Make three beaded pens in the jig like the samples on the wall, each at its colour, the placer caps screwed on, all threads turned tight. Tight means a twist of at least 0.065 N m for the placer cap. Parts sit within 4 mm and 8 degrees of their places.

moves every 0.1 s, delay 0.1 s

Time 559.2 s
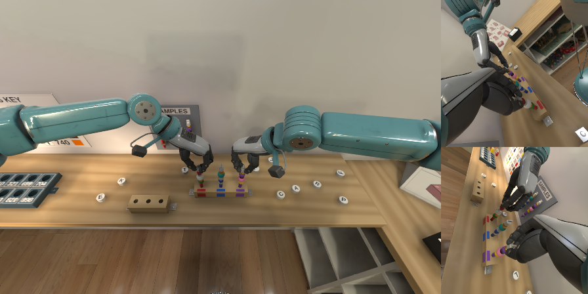C545 R521601330501600500433500574006t514536624i524556626m506557625e608548293 L487601331500600500401500514005t516463624i524443625m506443624e407545295 E500545

R499499500500552500500t502505499i499497499 L501500501500551500500e542507519
R499500500500553500500m500498499 L501500501500552500500i499505499m500503499
R499500501500553500500 L501500501500553500500t500491497m500504499
R499500500500553500500e452503519 L501500501501553500500t500490497m500504498e555496513
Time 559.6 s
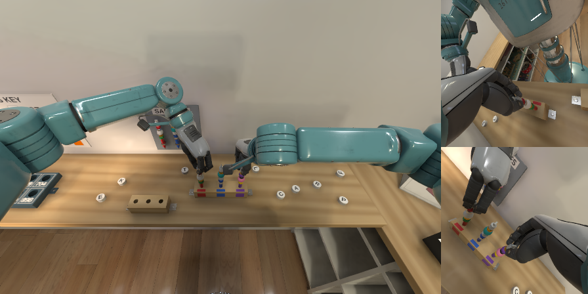C545 R520601330499600500514501599006t515535624i524556626m506557625e593554300 L488601331501600499447501585005t516463623i524443625m506443625e427548303 E500545

R499500500500543499500t502505499e459490516 L501500501501542501500t500491497
R499499500500522499500 L500500500501522501500i499505498
R499499500500507499500t501504499 Lt499494498i499504498m500503499
Ri499497499 Lt499496499i499503499m500502500
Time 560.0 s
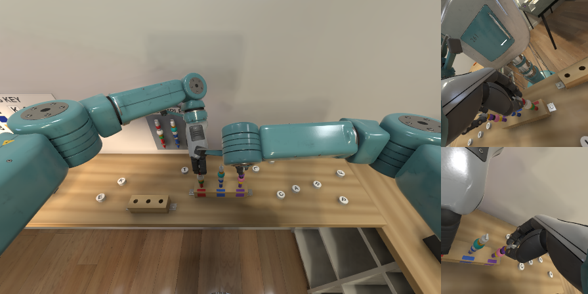C545 R520601330500600500542500591006t515535624i524556626m507557625e583551304 L488601331501600500474501596005t516463624i524443625m506443624e438547305 E500545

R500500500i499498499m500499500 Lm500502499
Rt501503499
R500500499500498500500t501502500i500499500 L500500501500499501500t500497499i500502499m500501499
R500499499500496500500t500501500i500499500m500499500e504493500 L500499501500496501500t500499500i500500499m500500501
